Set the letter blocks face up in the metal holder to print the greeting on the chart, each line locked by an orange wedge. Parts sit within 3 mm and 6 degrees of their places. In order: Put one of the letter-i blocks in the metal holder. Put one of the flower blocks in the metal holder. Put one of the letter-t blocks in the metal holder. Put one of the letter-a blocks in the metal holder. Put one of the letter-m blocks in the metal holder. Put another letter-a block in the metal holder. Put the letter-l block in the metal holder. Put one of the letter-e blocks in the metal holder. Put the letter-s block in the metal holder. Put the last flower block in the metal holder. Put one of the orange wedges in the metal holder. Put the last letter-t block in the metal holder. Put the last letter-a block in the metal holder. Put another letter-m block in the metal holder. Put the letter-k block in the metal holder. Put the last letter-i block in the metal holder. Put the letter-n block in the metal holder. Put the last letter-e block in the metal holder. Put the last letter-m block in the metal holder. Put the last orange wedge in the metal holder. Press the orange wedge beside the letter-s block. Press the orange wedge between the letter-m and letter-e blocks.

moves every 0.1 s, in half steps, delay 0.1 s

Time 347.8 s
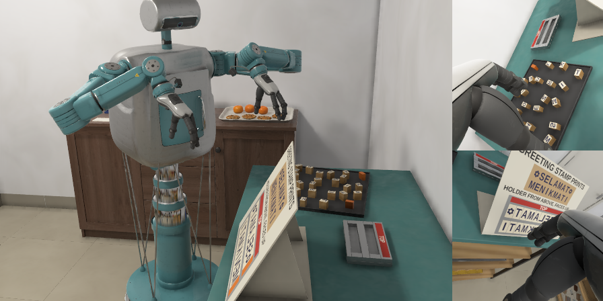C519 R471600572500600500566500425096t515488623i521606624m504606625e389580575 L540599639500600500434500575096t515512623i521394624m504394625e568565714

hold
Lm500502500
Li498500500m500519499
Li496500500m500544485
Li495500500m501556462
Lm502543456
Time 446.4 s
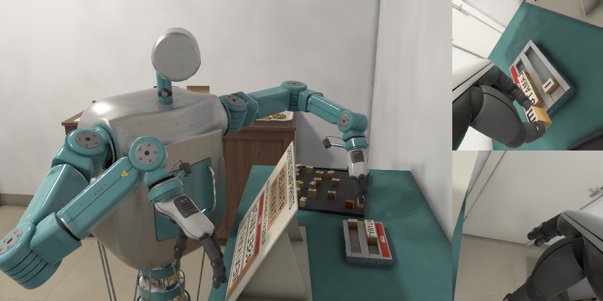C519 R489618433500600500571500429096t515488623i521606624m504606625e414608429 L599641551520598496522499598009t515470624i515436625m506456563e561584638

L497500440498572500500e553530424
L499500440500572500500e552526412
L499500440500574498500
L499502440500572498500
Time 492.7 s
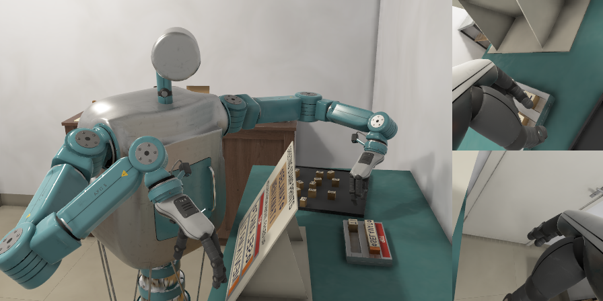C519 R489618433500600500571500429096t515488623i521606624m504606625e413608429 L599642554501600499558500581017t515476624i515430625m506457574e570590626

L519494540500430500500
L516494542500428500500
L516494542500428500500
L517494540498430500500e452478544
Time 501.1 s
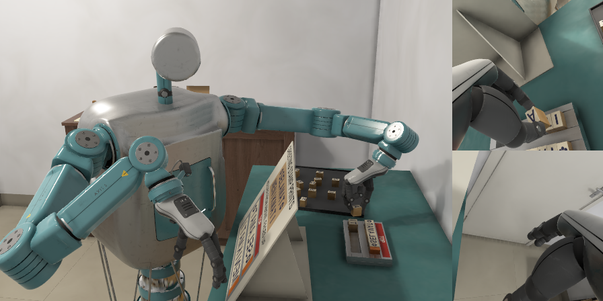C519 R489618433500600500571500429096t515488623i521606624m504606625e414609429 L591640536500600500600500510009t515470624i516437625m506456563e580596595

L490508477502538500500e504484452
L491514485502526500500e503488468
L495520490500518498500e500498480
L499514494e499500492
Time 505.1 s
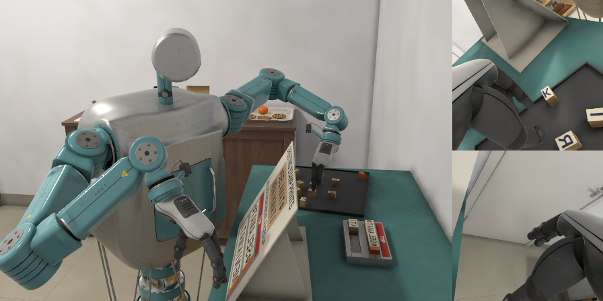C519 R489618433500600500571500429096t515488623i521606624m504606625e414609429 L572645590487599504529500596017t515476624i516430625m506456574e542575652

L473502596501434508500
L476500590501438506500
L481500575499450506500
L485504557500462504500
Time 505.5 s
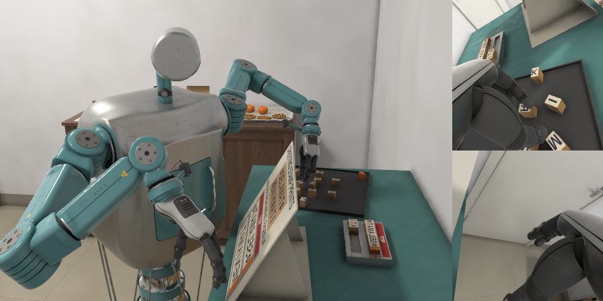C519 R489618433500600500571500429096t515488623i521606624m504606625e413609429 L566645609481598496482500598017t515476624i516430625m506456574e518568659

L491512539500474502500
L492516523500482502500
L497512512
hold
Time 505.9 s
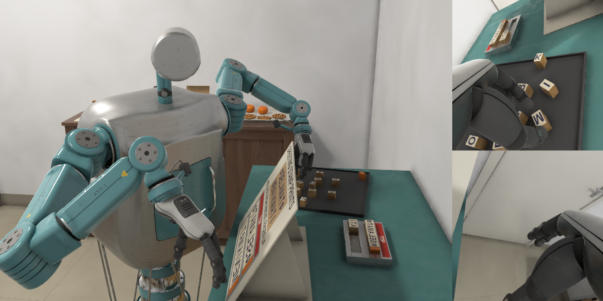C519 R489618433500600500571500429096t515488623i521606624m504606625e413609429 L564647616480598492464501593017t515476624i516430625m506456574e508568660

hold
hold
L501506492
L503514486502502500500
L505518486
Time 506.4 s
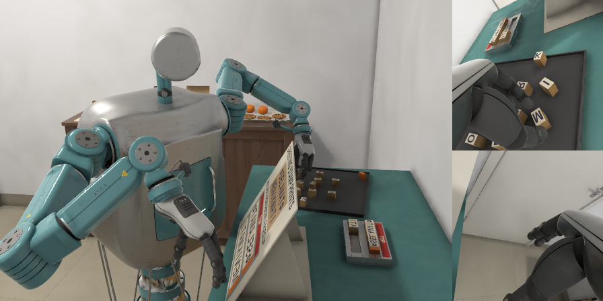C519 R489618433500600500571500429096t515488623i521606624m504606625e413608429 L564648616480598492465500594017t515476624i516430625m506456574e508568660

L503520488
L503520494
L500518498t501498500i500502500
L500510500t501496500i500504500
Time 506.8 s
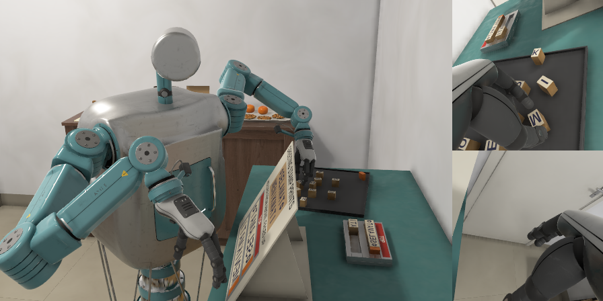C519 R489618433500600500571500429096t515488623i521606624m504606625e413608429 L565652614480598493465499594017t515476624i516430625m506456574e512569660

L500504500
Lt500496500i499504500
Li500504500
Lt500497500i500504500
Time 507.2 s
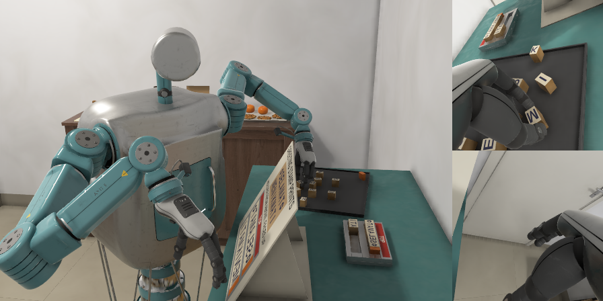C519 R489618433500600500571500429096t515488623i521606624m504606625e413608429 L565653614480598493465500594012t515472624i516434625m506456574e512570660

Lt500499499i500503499
Lt501492498i501508498m500500498
Lt501486496i502513496m500500497
Lt501485496i502514496m500500497
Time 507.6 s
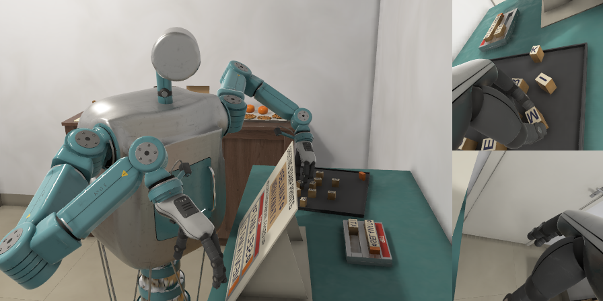C519 R489618433500600500571500429096t515488623i521606624m504606625e413609429 L565653614480598493465500594010t515472624i515436625m506456573e512570660

Lt501485496m500500497
Li502514496m500500497
Lm500500497
Lm500500497
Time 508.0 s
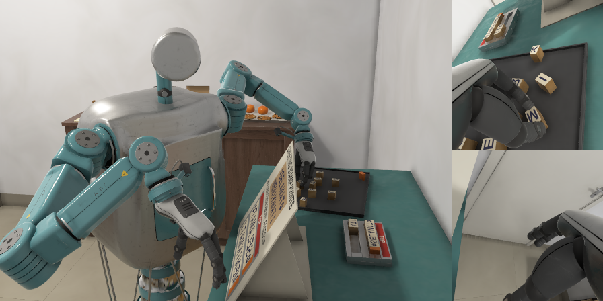C519 R489618433500600500571500429096t515488623i521606624m504606625e413608429 L565653614480598493465500594009t515470624i515437625m506456569e512570660

hold
Li502514495m500500497
L500492500
L500482500m500500497
L500468500
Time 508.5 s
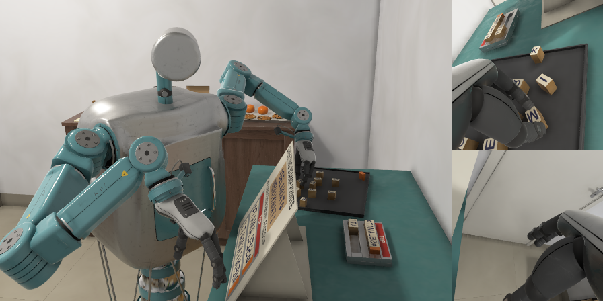C519 R489618433500600500571500429096t515488623i521606624m504606625e413609429 L565652614480598493465500594009t515470624i515437625m506456565e512570660

L500456498500502500500
L503454486500510500500m500499499
L506460472500520500500
L512476459500528500500
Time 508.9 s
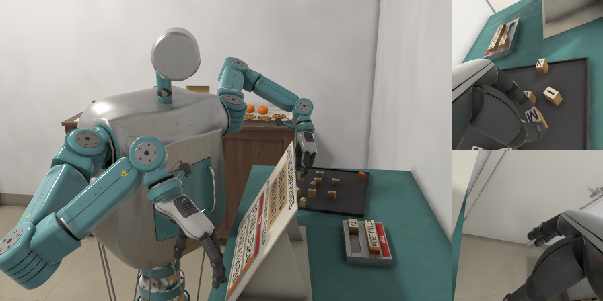C519 R489618433500600500571500429096t515488623i521606624m504606625e414608429 L566643612480598494470499595009t515470624i515437625m506456563e510566659

L515490449500534502500
L518498435500542502500
L521500424500552500500
L524500410500560500500
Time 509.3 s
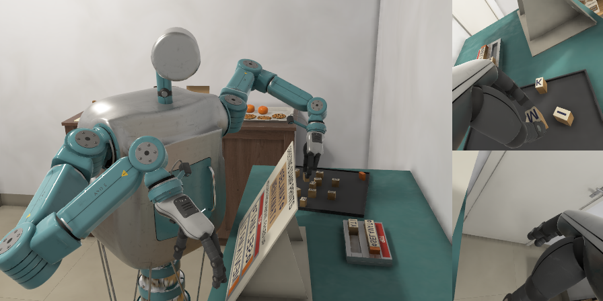C519 R489618433500600500571500429096t515488623i521606624m504606625e414608429 L569641600479598500498499600009t515470624i515437625m506455563e522568658

L525502402500566500500
L525502398498568500500
L525500398498568500500
L525500398500568500500
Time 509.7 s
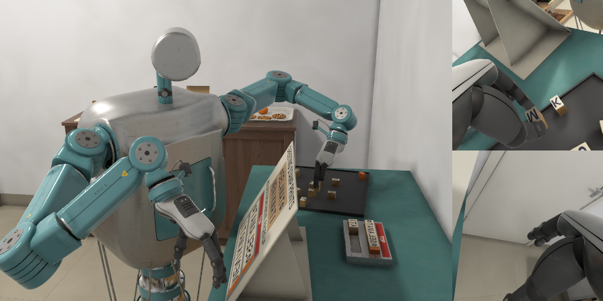C519 R489618433500600500571500429096t515488623i521606624m504606625e414608429 L574641580481598510545500589009t515470624i515437625m506455563e548577648

L525502398500570500500
L525502398500570500500
L523500398500568500500
L523500398500568500500
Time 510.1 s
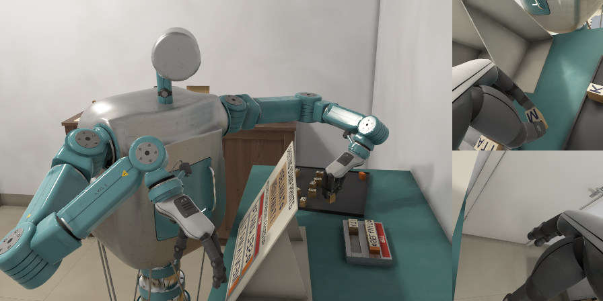C519 R489618433500600500571500429096t515488623i521606624m504606625e414608429 L580642558488598518583500555009t515470624i515437625m506455563e571591624

L523500400500570498500
L521502403500566498500e525502350
L520502413500560498500e512478363
L518502431500548498500e502472388
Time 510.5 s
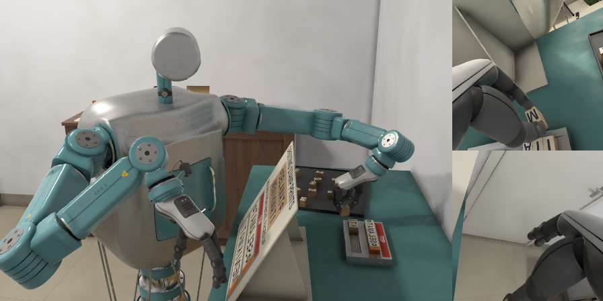C519 R489618433500600500571500429096t515488623i521606624m504606625e414608429 L585642537497598521600501509009t515470624i515437625m506455563e580597592

L513506447500536498500e495478415
L509514465500524498500e493484443
L506518478498516498500e495488463
L503512490498508500500
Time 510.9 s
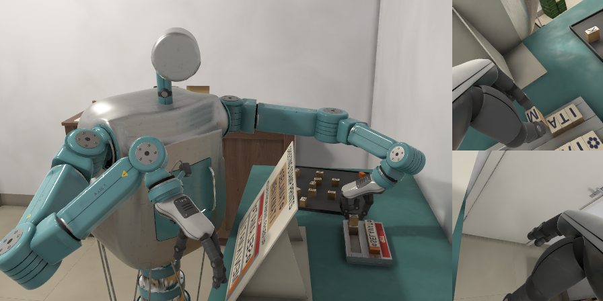C519 R489618433500600500571500429096t515488623i521606624m504606625e414609429 L588644527503598522599500484009t515470624i515437625m506455563e580592572

hold
hold
L500500500500500498500
hold
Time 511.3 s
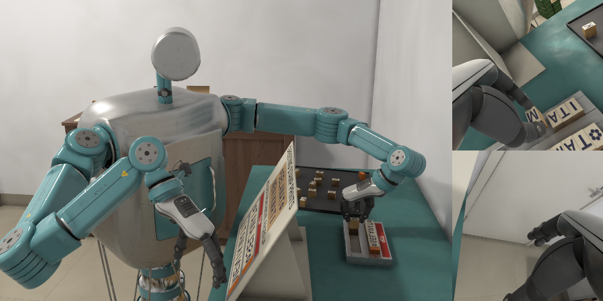C519 R489618433500600500571500429096t515488623i521606624m504606625e413608429 L588645526503598521598500482009t515470624i515437625m506455563e579591570

hold
L502508502
L502514502498502500500e502498502
L502520502e502496500
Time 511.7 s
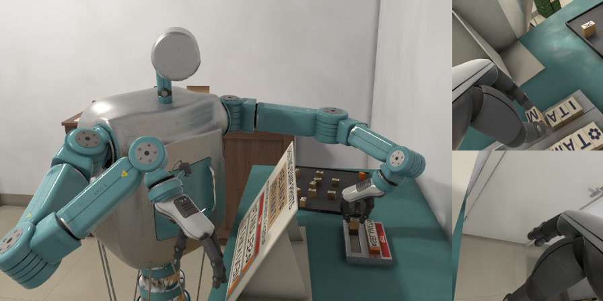C519 R489618433500600500571500429096t515488623i521606624m504606625e413608429 L588646527504598521598500482009t515470624i515437625m506455563e579591570

L500520500e500498498
L500520502
L500520502
L502520504
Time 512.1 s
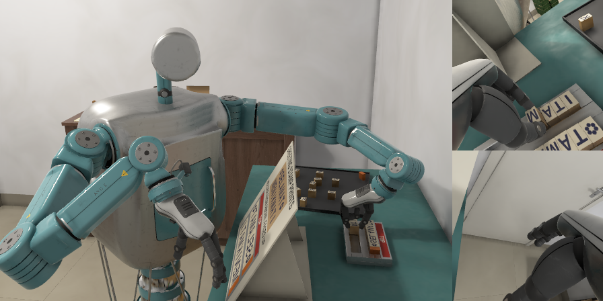C519 R489618433500600500571500429096t515488623i521606624m504606625e414609429 L588650527504598520598499481009t515470624i515437625m506455563e579591570

L502516502t502489497i502510497
L500506502t500496499i500503499
Lt500501500i500499500
Lt500502500
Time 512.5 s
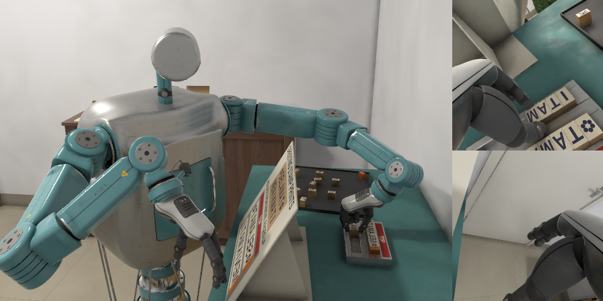C519 R489618433500600500571500429096t515488623i521606624m504606625e414609429 L588652528504598520598500481010t515471624i515436625m506455563e579593570

Lt500502500i500499500
Lt500502500i500499500
hold
L500498500i500499500
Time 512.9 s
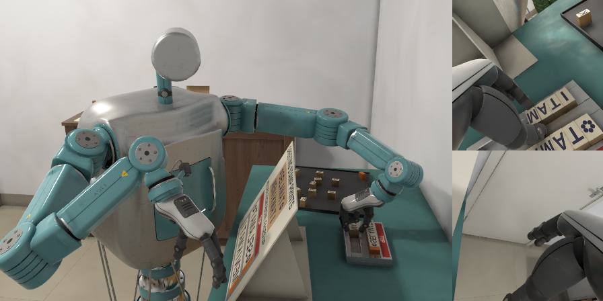C519 R489618433500600500571500429096t515488623i521606624m504606625e414609429 L588652528504598520598499481014t515473624i515434625m506455563e579593570

L500492500t500501500i500499500m500501505
L500482500500498500500t500502500i500497500m500501506
L497470508500494500500m500500506
L492466519498488500500t500502500i500498500m500502504
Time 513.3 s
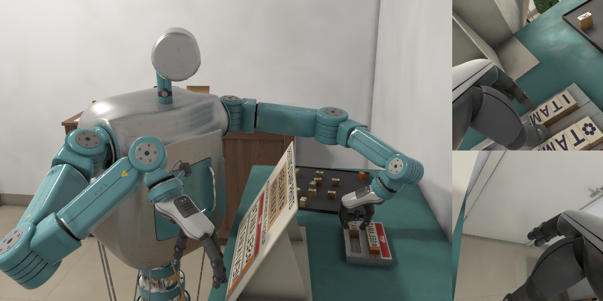C519 R489618433500600500571500429096t515488623i521606624m504606625e414609429 L588650528504598520598499482015t515474624i515432625m506456568e579592571

L487474533496478500500m500501504
L482486545496468502500m500501504
L475494560494458501500m500499503
L467498573492450501500e493492630
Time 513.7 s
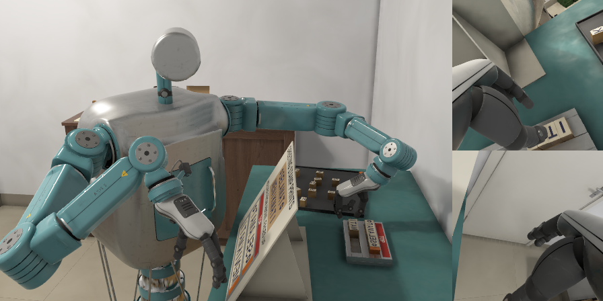C519 R489618433500600500571500429096t515488623i521606624m504606625e414609429 L585645535501598518600499501017t515476624i515431625m507458572e581590583

L462498587492440499500m500499501
L457500599490432499500
L453500604488428497500
L453500604490428497500
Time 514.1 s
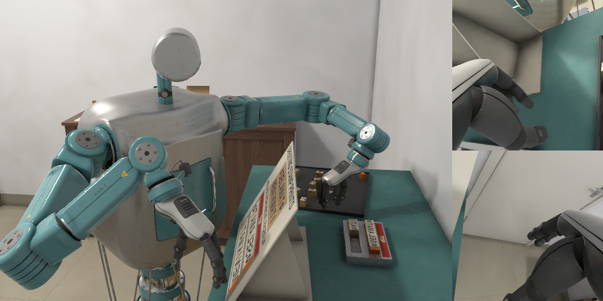C519 R489618433500600500571500429096t515488623i521606624m504606625e414609429 L577645554496599510589499545017t515476624i515430625m507457574e575588615

L453498600490430495500
L456500592492434495500
L463500575494446495500e380482590
L475502556496460496500
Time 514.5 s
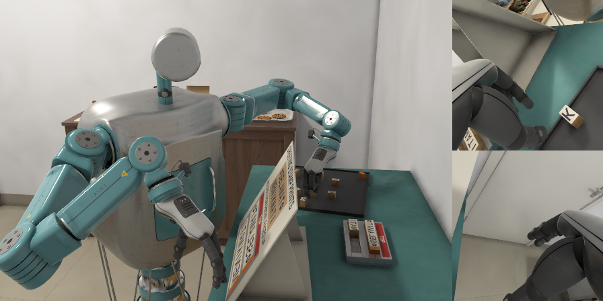C519 R489618433500600500571500429096t515488623i521606624m504606625e414609429 L567645574498600502557499582017t515476624i515431625m507457574e550583647

L483510539498474498500
L488518525500484500500
L495512512500492500500
L500504504
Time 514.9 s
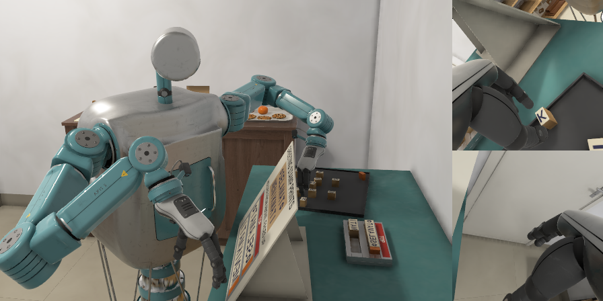C519 R489618433500600500571500429096t515488623i521606624m504606625e413608429 L563647581499600500541500591017t515476624i515431625m507457574e535581656

hold
hold
L497508494
L493514489
L493520487498500498500
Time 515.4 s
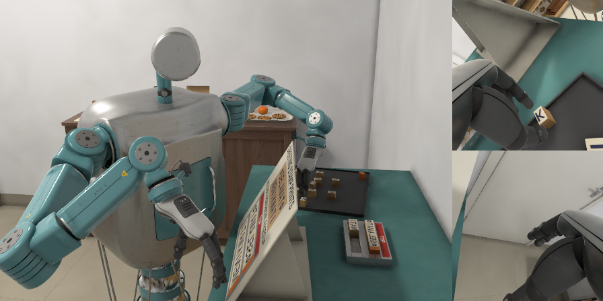C519 R489618433500600500571500429096t515488623i521606624m504606625e413608429 L563648581499600501541500591017t515476624i515431625m507457574e535581656

L495522492
L498520496
L500518498t500498500i500502500
Lt500496500i500504500
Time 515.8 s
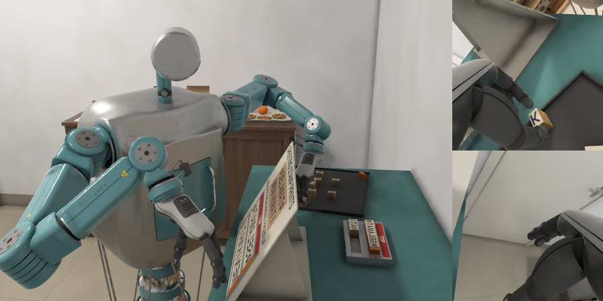C519 R489618433500600500571500429096t515488623i521606624m504606625e413608429 L562652579500600500541500591017t515476624i515431625m507457574e536581655

L500504500
Lt500497500i500504500
Lt500497500i500504500
Lt500497500i500505500
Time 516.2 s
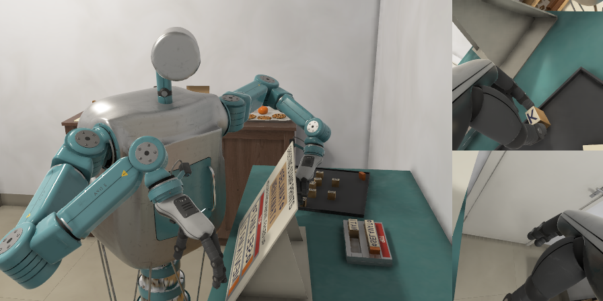C519 R489618433500600500571500429096t515488623i521606624m504606625e413608429 L562653579500600500541500591012t515472624i515434625m507457574e537582655

Lt500499500i500502500
Lt501493498i501508497m500500498
Lt501487496i502513495m500500497
Lt501485496i502514495m500500497
Lt501485496m500500497
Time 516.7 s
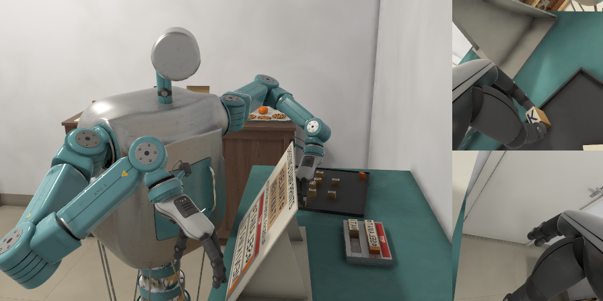C519 R489618433500600500571500429096t515488623i521606624m504606625e413608429 L562653579500600500541500591010t515471624i516437625m507456572e537582655

Lm500500497
Lm500500497
Lm500500497
hold
Lm500500497
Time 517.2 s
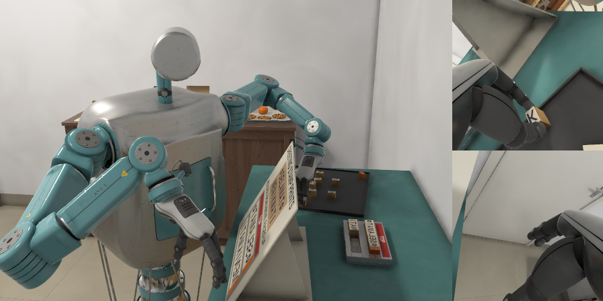C519 R489618433500600500571500429096t515488623i521606624m504606625e413608429 L562653579500600500541500591009t515471624i515437625m507456567e537582655

L500492500
L500482500m500500497
L500466500
L500454498
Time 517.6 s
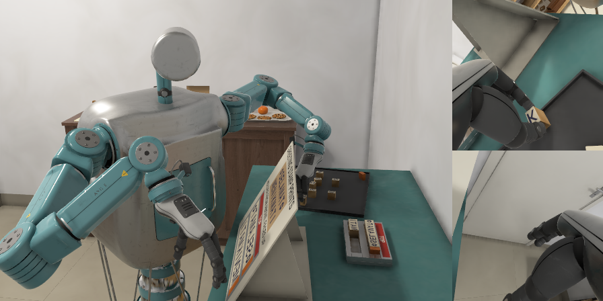C519 R489618433500600500571500429096t515488623i521606624m504606625e413608429 L562652579500600500540500591009t515471624i515437625m507456565e536581655

L505454486500508500500m500499499
L513462471500520500500
L520476460502528502500
L524490450500534502500
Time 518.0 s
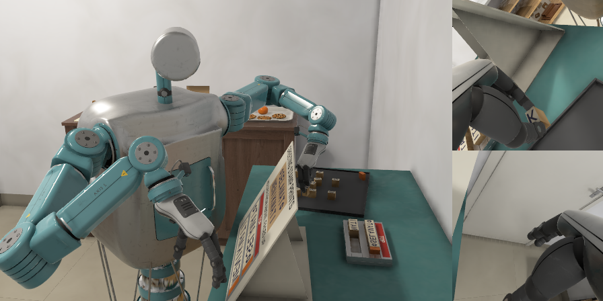C519 R489618433500600500571500429096t515488623i521606624m504606625e413608429 L564642575500600500549500587010t515471624i515437625m507455563e539581654

L530498434500544500500
L535500421500554500500
L542500409500562500500
L545500402500566498500
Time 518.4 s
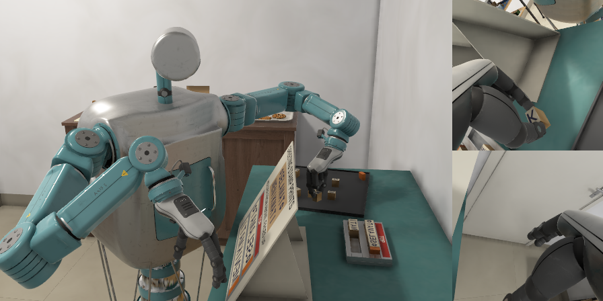C519 R489618433500600500571500429096t515488623i521606624m504606625e413608429 L571641561499600500576500565010t515471624i515437625m507455563e559585640

L545500398498568498500
L545500398498570500500e568508343
L543500403500566500500
L540500411500560496500
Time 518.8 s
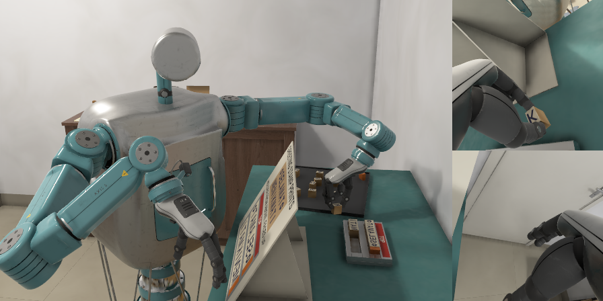C519 R489618433500600500571500429096t515488623i521606624m504606625e414609429 L581641539499600499598502519010t515471624i515437625m507455563e578588609

L530502428500548496500
L523506446500536498500
L517514465500524498500
L512520479500516498500
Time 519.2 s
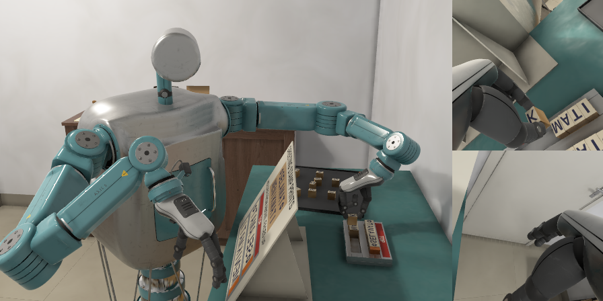C519 R489618433500600500571500429096t515488623i521606624m504606625e414609429 L587642525499600500599501487010t515471624i515437625m507455563e581589582

L507514489
hold
L500500500
hold
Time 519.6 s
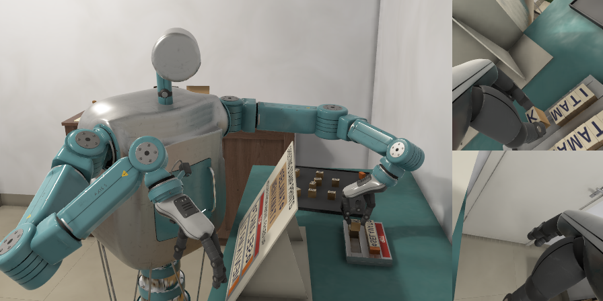C519 R489618433500600500571500429096t515488623i521606624m504606625e414609429 L588644523499600500598500482010t515471624i515437625m507455563e580590576

hold
L500508502500502498500
L498514504500502496500
L498520504
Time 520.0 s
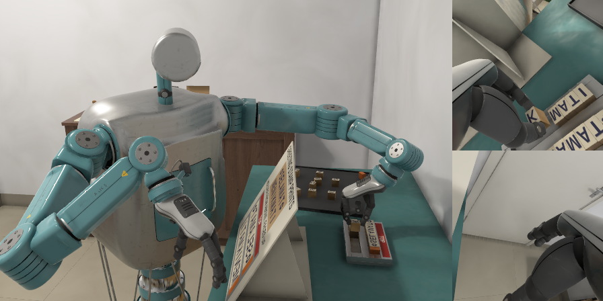C519 R489618433500600500571500429096t515488623i521606624m504606625e414609429 L588645523501600500598499481010t515471624i515437625m507455563e580591576

L500522502
L500524500
L500522500
L500518502
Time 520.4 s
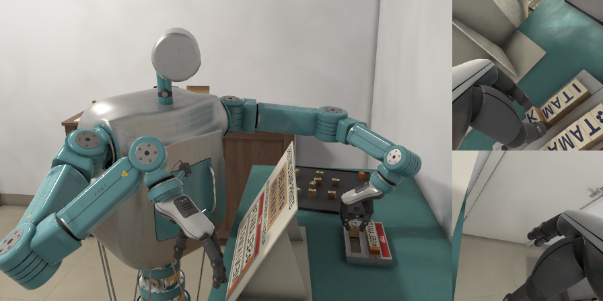C519 R489618433500600500571500429096t515488623i521606624m504606625e414609429 L588650523501600500598499481010t515471624i515437625m507455563e580593577

L500514504t501489497i502510498
L500508502t500496499i500503499
Lt500501500i500499500
Lt500502500
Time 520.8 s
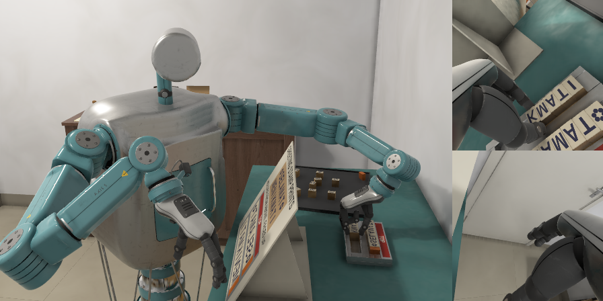C519 R489618433500600500571500429096t515488623i521606624m504606625e414609429 L588652524501600500598499481010t515471624i515436625m507455563e580594577

L500498500t500502500i500499500
Li500499500
Lt500501500
L500498500
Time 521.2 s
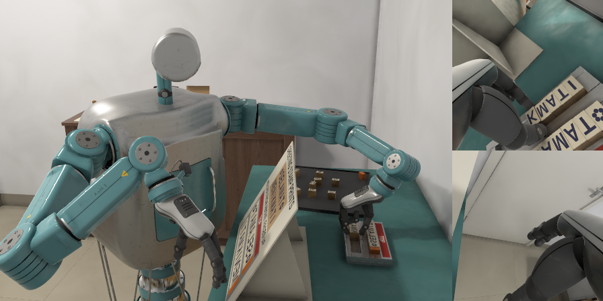C519 R489618433500600500571500429096t515488623i521606624m504606625e414609429 L588652524501600500598499481013t515473624i515435625m507455563e580594577

L500492500m500501502e500488502
L500484502t500502500i500497500m500501506
L497472508498504500500m500502507
L494466518498506500500t500502500i500497500m499500506
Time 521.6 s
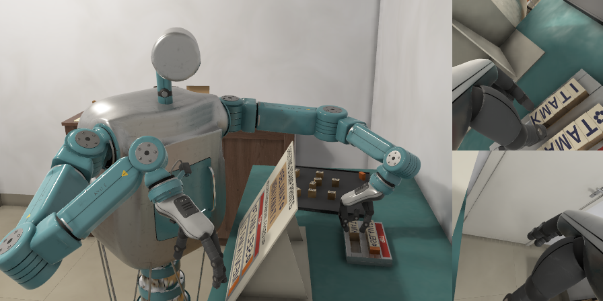C519 R489618433500600500571500429096t515488623i521606624m504606625e414609429 L587650524502600500598498481015t515474624i515433625m507456566e580592577

L489472535498508502500
L483484551496514502500m500500502
L478494566496518502500m500500502
L473498578496520504500m500500502
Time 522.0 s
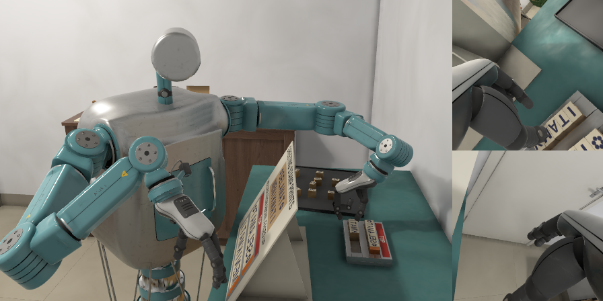C519 R489618433500600500571500429096t515488623i521606624m504606625e414609429 L585645533501600497596498472017t515476624i515430625m506457571e581590586

L468500596493526505500m500500502
L464500611492530505500m500500502e481490603
L461500619492532505500e470488608
L461500621493534507500e460492607
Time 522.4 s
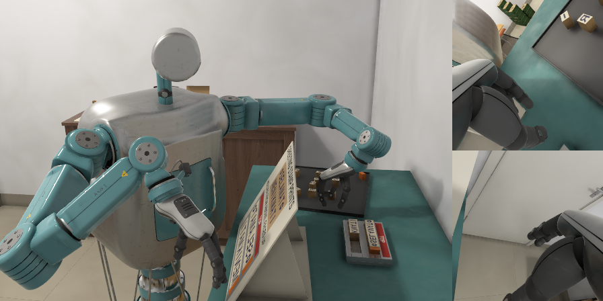C519 R489618433500600500571500429096t515488623i521606624m504606625e414609429 L577645554498600491589498454017t515476624i515430625m506457573e579589606

L461502621493534507500e453490602
L461502621493532507500
L462500615495530508500
L465500605497530508500
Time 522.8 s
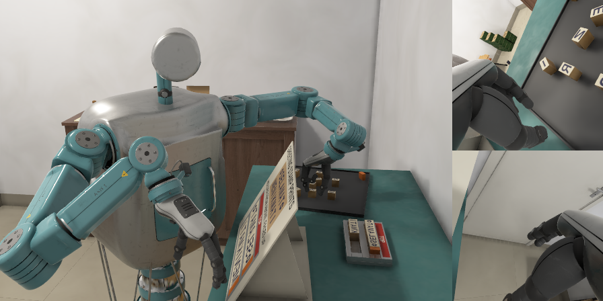C519 R489618433500600500571500429096t515488623i521606624m504606625e414609429 L569645579491599487576499434017t515476624i515430625m506457574e568587628

L473502584497524506500
L480504563497518506500
L486510543500512504500
L492516527500508502500
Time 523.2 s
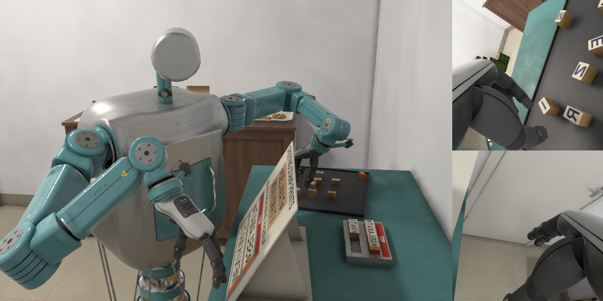C519 R489618433500600500571500429096t515488623i521606624m504606625e414609429 L563645596485598486564499423017t515476624i515430625m506457574e556585642

L495512514
L500504504
hold
hold
L496508504502498500500
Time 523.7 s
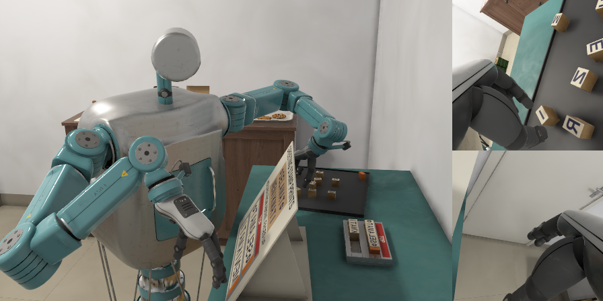C519 R489618433500600500571500429096t515488623i521606624m504606625e414609429 L562647598484598487562500422017t515476624i515430625m506457574e554584644

L491514507502496500500
L491520507
L495522506500498500500
L498520504
